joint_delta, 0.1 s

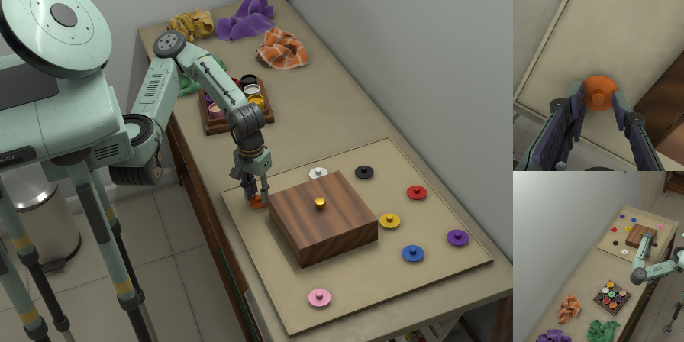R joints -63 106 79 143 -109 -84 -116, 507 -58 49, 0 0 -100, 59 -81 0, 33. Torso joints 618. Base. Camera 214 -1371 1290, 17 74 -65, 94 -32 -12

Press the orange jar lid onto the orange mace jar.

R502496512504513505496500
